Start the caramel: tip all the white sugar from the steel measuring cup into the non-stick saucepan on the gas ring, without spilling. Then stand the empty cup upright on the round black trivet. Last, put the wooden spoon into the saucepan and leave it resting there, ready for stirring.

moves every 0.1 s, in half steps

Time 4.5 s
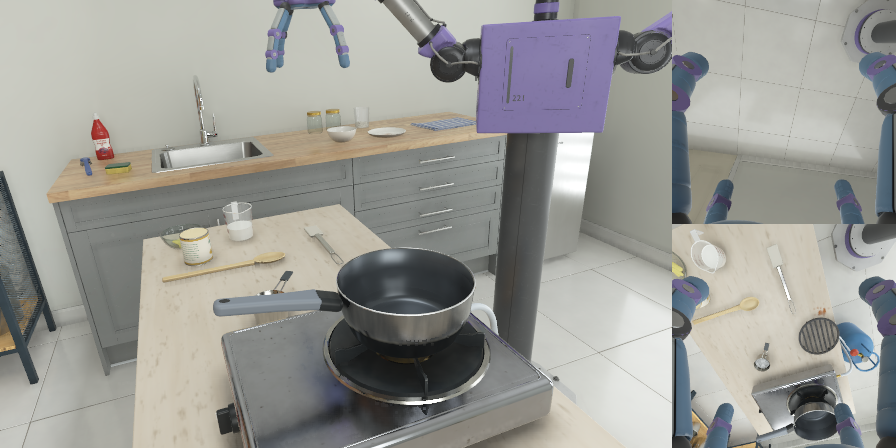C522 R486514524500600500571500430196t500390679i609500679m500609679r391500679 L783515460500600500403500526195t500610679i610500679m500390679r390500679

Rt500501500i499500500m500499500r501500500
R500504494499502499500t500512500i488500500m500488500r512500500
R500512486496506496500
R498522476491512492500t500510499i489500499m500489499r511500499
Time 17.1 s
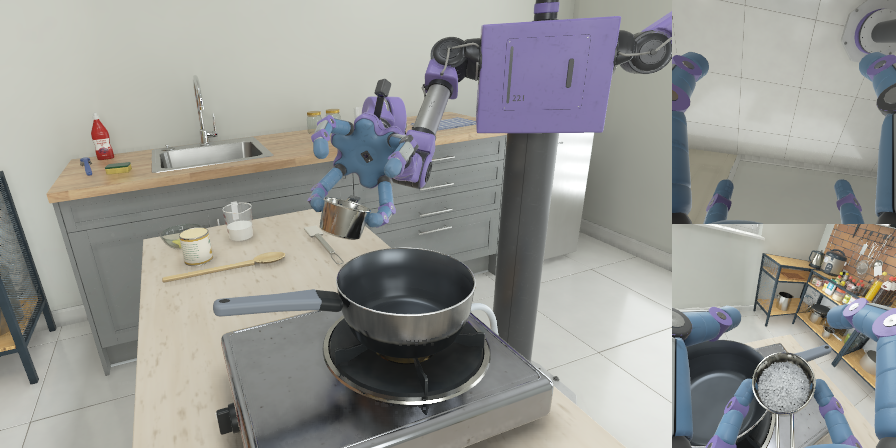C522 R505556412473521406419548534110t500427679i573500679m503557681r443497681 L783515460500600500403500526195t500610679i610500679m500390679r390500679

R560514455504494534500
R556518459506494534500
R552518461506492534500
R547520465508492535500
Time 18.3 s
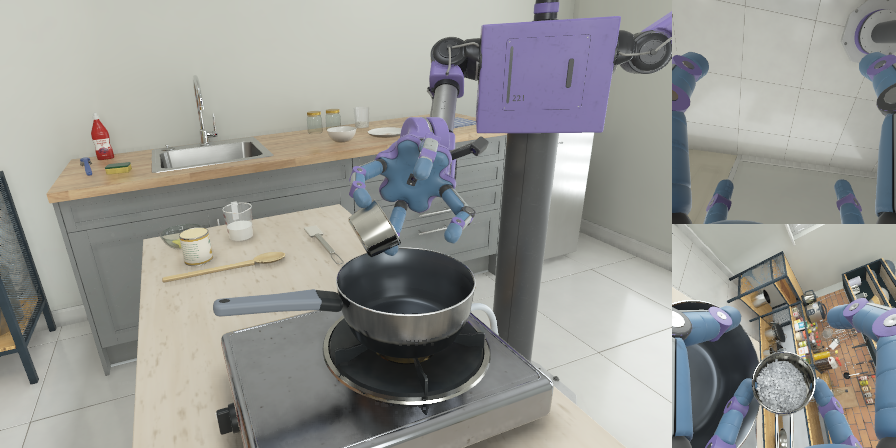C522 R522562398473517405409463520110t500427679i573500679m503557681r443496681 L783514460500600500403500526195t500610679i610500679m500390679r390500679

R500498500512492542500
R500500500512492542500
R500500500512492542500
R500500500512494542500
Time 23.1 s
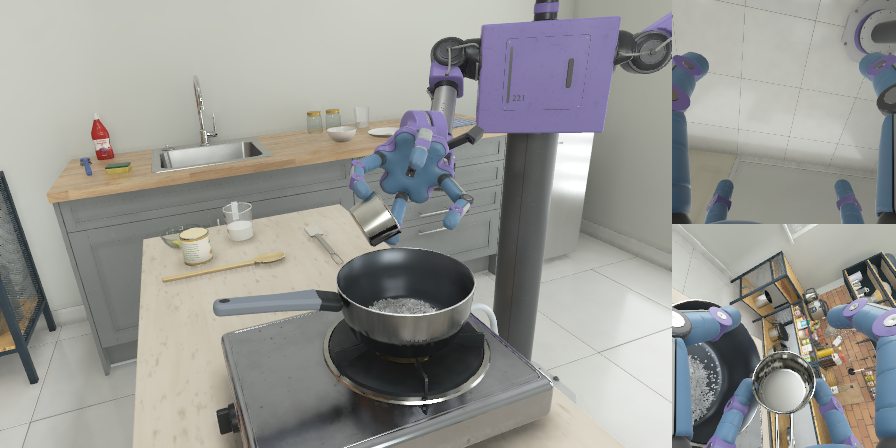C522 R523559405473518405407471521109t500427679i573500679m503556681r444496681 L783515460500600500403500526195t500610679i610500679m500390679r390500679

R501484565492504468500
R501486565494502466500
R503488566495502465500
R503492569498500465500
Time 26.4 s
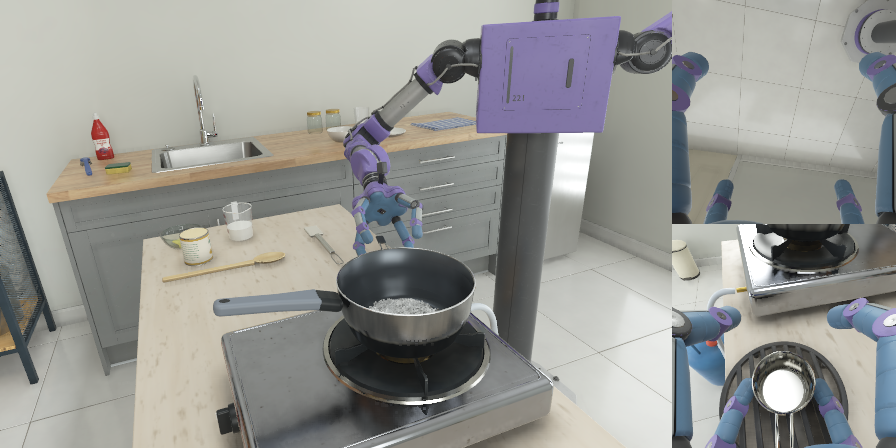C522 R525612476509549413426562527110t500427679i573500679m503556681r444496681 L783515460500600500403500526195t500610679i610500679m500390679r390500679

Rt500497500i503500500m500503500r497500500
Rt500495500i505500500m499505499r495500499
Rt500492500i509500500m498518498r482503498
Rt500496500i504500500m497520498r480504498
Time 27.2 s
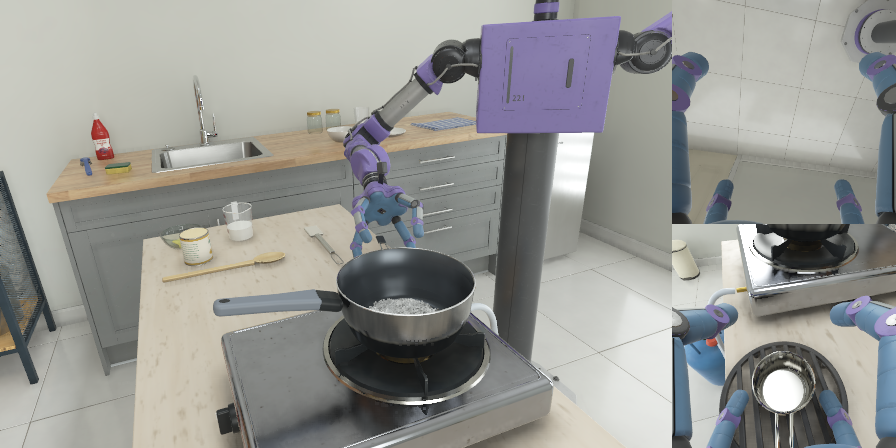C522 R525612476509549413426562527134t500424679i576500679m500577679r423500679 L783515460500600500403500526195t500610679i610500679m500390679r390500679

R500484500
R500464500
R500440500503500500500
R500424500508500500500
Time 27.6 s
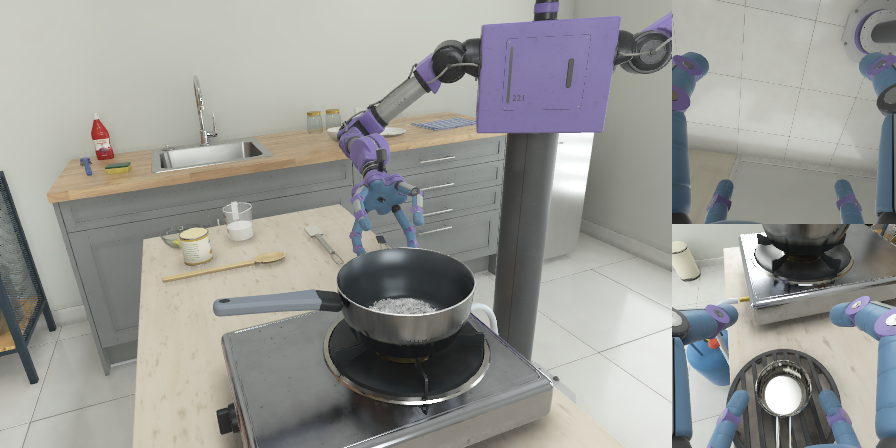C522 R525603476509550414426561528133t500424679i576500679m500576679r424500679 L783515460500600500403500526195t500610679i610500679m500390679r390500679

R500426497516500501500
R500440497524500504500
R500452497528500502500
R500466497526500502500
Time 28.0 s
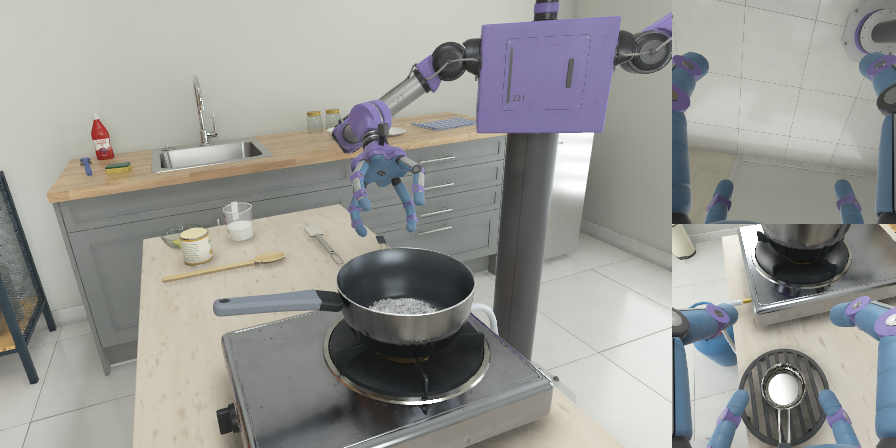C522 R525591476508564424425555538133t500424679i576500679m500576679r424500679 L783515460500600500403500526195t500610679i610500679m500390679r390500679

R501480499520500502500
R501492499
R501498499504500501500
hold
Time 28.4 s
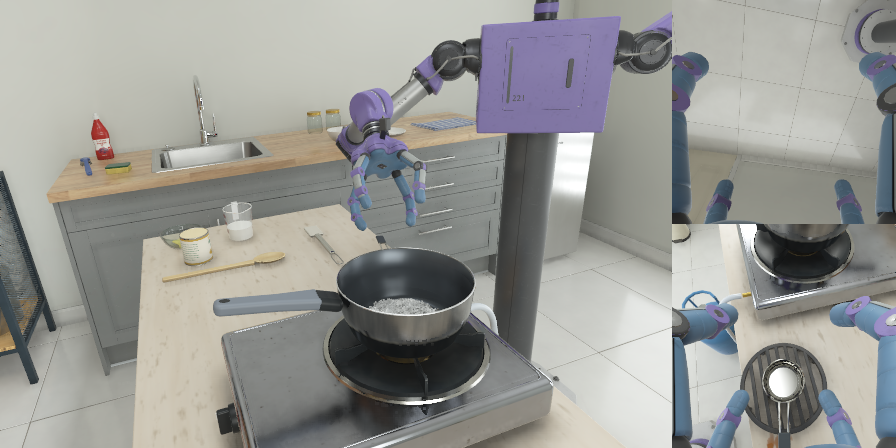C522 R525590476507569428425551542133t500424679i576500679m500576679r424500679 L783514460500600500403500526195t500610679i610500679m500390679r390500679

hold
Rt500506500i491500500m500494500r509500500
Rt500520501i489500501m500485500r512500501
Rt500509505i493500503m500485500r508500503
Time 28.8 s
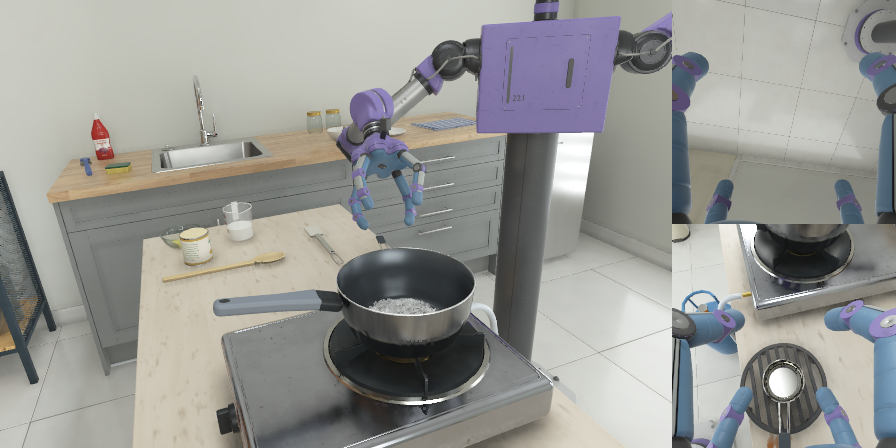C522 R525590476507569428425551542111t500436680i568500679m500567679r433500680 L783515460500600500403500526195t500610679i610500679m500390679r390500679

Rt500513504i493500503m500487500r507500503
Rt500523497i491500502m500488500r509500502
Rt500532491i489500501m500488500r511500501
Rt500530490i488500500m500489499r512500500
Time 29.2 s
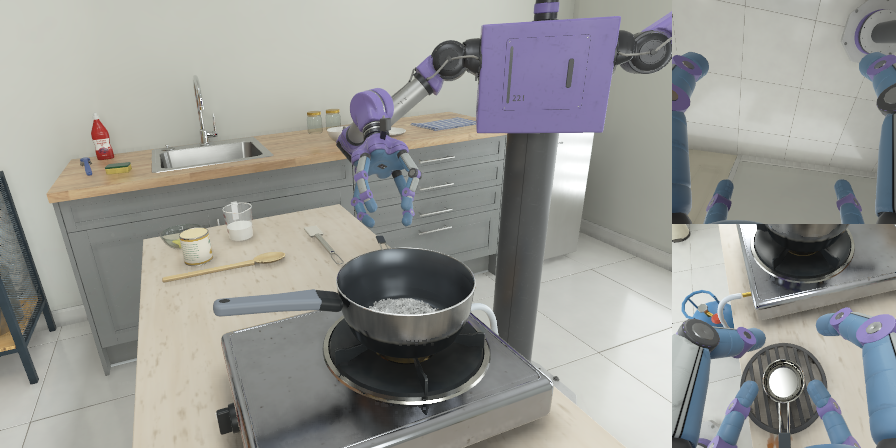C522 R525590476507569428425551542068t500465676i558500682m500552679r443500682 L783515460500600500403500526195t500610679i610500679m500390679r390500679

Rt500523492i488500500r512500500
Rt500520493i488500499m500497500r513500499
Rt500519492i488500499r513500499
Rt500518491i488500498r513500498
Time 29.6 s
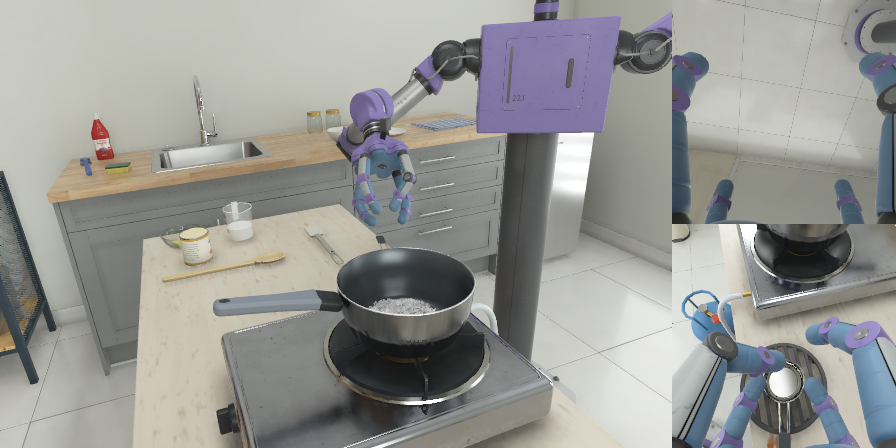C522 R525590476507569428425551542037t500491667i543500681m500548679r458500681 L783515460500600500403500526195t500610679i610500679m500390679r390500679

Rt500518490i488500498r513500498
Rt500517489i488500498r510500498
R487500505501500501500t500517485
R468500511503498506500t500518477r503500499
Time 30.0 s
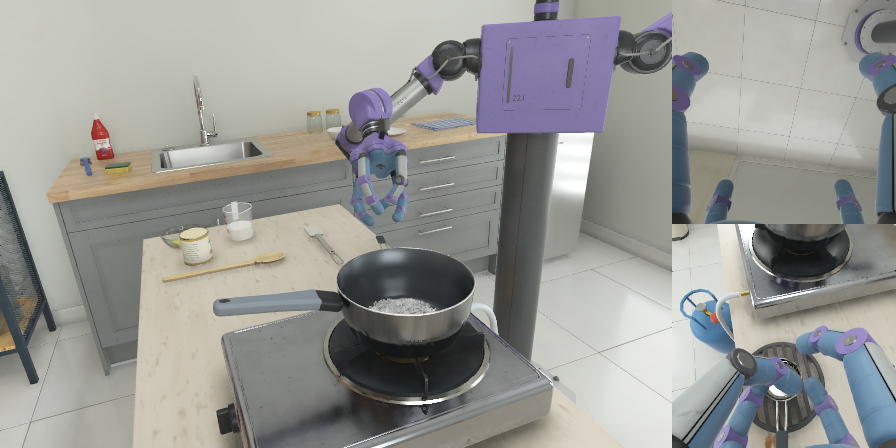C522 R523590476506570429424550542014t500515650i531500679m500548679r469500679 L783515460500600500403500526195t500610679i610500679m500390679r390500679

R445500517505494513500t500517480
R424500521507492518500t500515479
R411498526510490524500t500510483
R406500529512488528500
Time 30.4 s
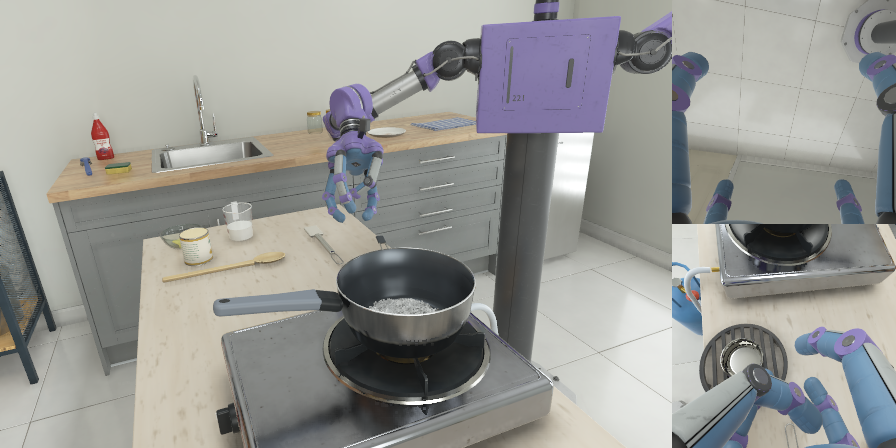C522 R507590481500575433415535539000t500533624i530500679m500548679r470500679 L783515460500600500403500526195t500610679i610500679m500390679r390500679

R407502527515488531500t500502494
R411502526516488529500
R416502524516486529500
R417504526518486528500
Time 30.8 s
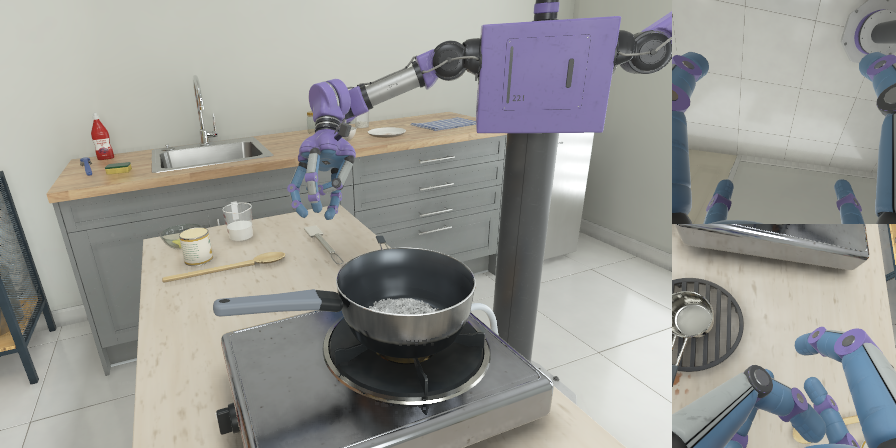C522 R487590487490580441406512532000t500534620i530500679m500548679r470500679 L783515460500600500403500526195t500610679i610500679m500390679r390500679

R420506523519486529500t500500501
R424506521520486528500t500500502
R427508521520486528500
R428510520519486526500
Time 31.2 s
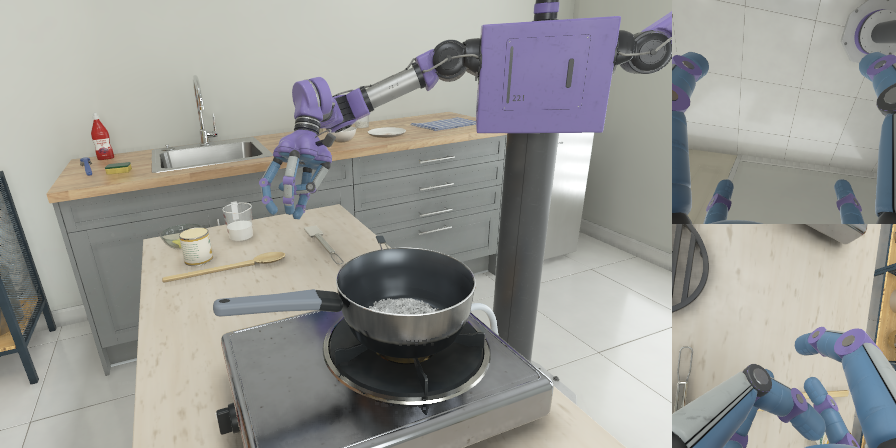C522 R471592492479585451403488521000t500534622i530500679m500548679r470500679 L783515460500600500403500526195t500610679i610500679m500390679r390500679

R431512520520484525500
R431514520523484525500
R432516518523486525500
R434518517525486524500
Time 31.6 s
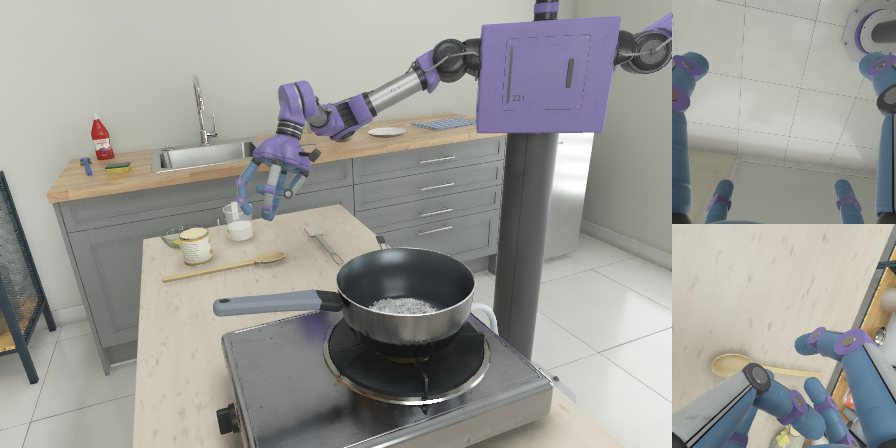C522 R456595496470587462405470506000t500534622i530500679m500548679r470500679 L783515460500600500403500526195t500610679i610500679m500390679r390500679

R435520518525484524500
R435524518526484522500
R435530518526484522500
R437536517526484522500
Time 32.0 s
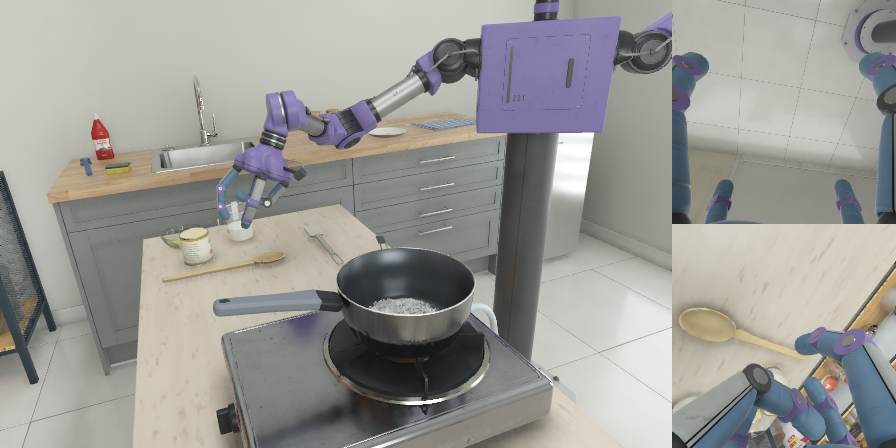C522 R443600500462588473410458490000t500534622i530500679m500548679r470500679 L783515460500600500403500526195t500610679i610500679m500390679r390500679

R437546517526486519500
R437560517524486518500
R445570514519490512500
R462574511509496508500
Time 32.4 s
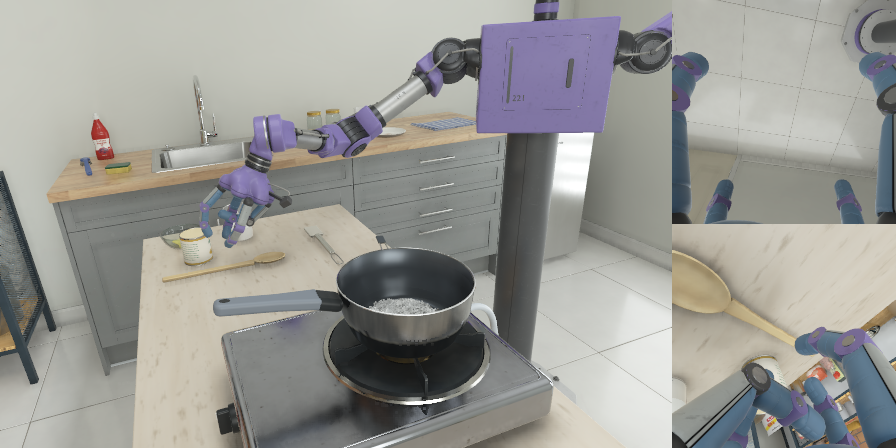C522 R430612504455588483417452473000t500534622i530500679m500548679r470500679 L783515460500600500403500526195t500610679i610500679m500390679r390500679

R477566506
R492552503
R497532500
hold
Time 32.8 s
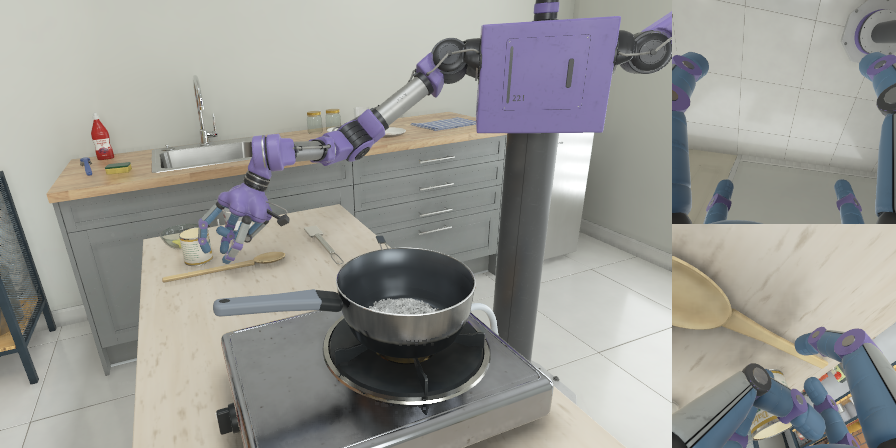C522 R426623505453587484418450472000t500534622i530500679m500548679r470500679 L783515460500600500403500526195t500610679i610500679m500390679r390500679

R500504500
hold
hold
R500514500
R500526500
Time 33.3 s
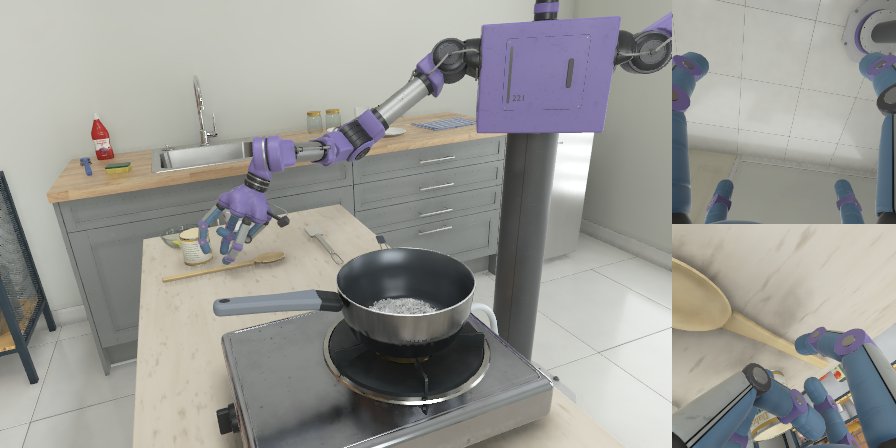C522 R426624505453587484418450472000t500534622i530500679m500548679r470500679 L783515460500600500403500526195t500610679i610500679m500390679r390500679

R500530500
R499526501
R500516500
hold
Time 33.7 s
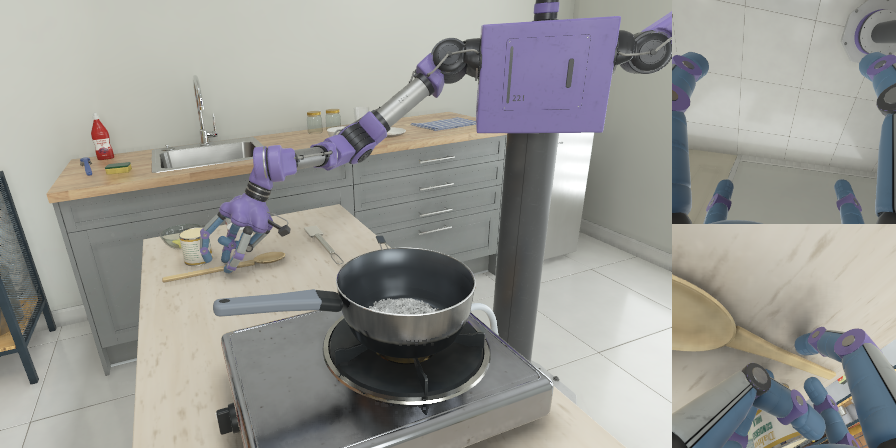C522 R426629505453587484418450472000t500534622i530500679m500548679r470500679 L783515460500600500403500526195t500610679i610500679m500390679r390500679

hold
hold
Ri493500500r507500500
Ri488500497r511500497
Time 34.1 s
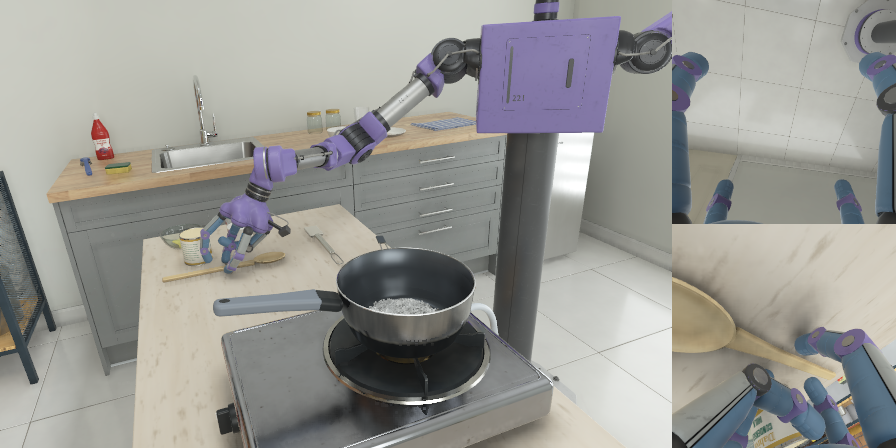C522 R426629505453587484418450472000t500534622i529500679m500548679r471500679 L783515460500600500403500526195t500610679i610500679m500390679r390500679

Ri484500493r516500493
Ri484500492r516500492
Ri485500491r515500491
Ri486500492r513500492
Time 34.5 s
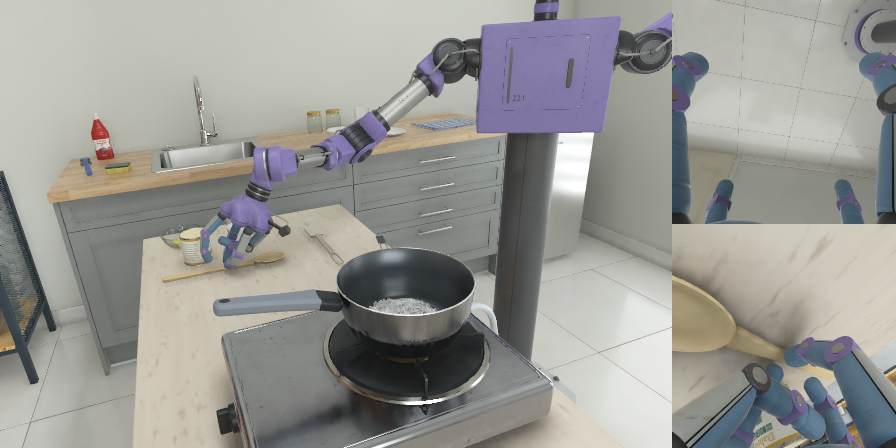C522 R426629505453587484418450472000t500534622i514500673m500548679r485500673 L783515460500600500403500526195t500610679i610500679m500390679r390500679

Ri486500491r514500491
hold
Rt500500499i486500490r515500490
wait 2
Rt500500501
hold
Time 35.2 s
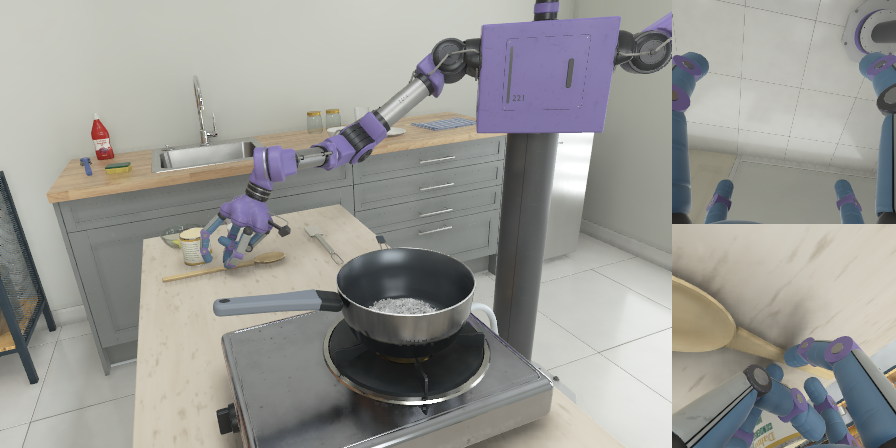C522 R426629505453587484418450472000t500534622i514500673m500548679r485500673 L783515460500600500403500526195t500610679i610500679m500390679r390500679

R500492500
R500482500
R500462500
R500444500
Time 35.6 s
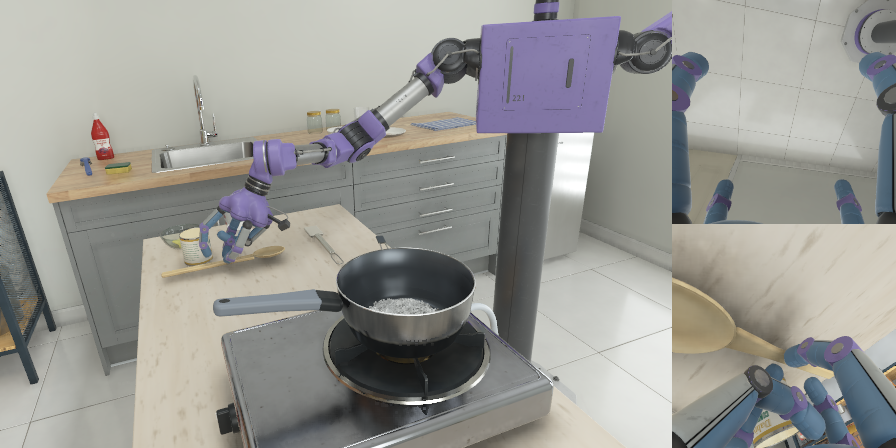C522 R426624505453586484418450472000t500534622i514500673m500548679r485500673 L783515460500600500403500526195t500610679i610500679m500390679r390500679

R497432500
R500434500
R500450500
R500476500
